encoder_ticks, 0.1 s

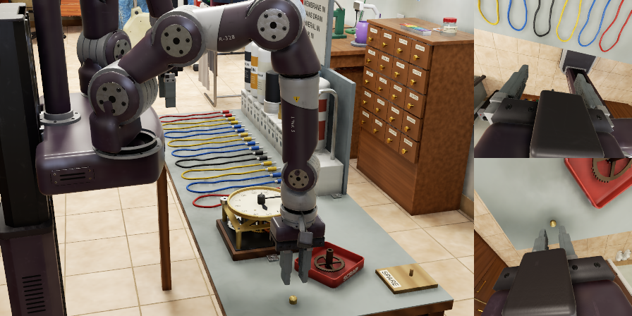R joints 28 48 19 109 3 5 -117, 351 -343 64, -1 1 -100, 100 -7 -1, 25. L joints 43 -2 33 126 0 23 -44, 238 355 235, 0 0 -100, -1 -100 0, 94. Torso joints 775. Base. Camera -47 -1241 711, 27 88 -38, 96 -29 1
2368,2595,2259,3293,2079,2100,720,25,2541,2024,2427,3479,2051,2313,1546,94,775,0,0,2048

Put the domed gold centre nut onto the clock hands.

2368,2596,2259,3292,2066,2097,724,25,2541,2025,2427,3479,2050,2313,1547,94,775,0,0,2048
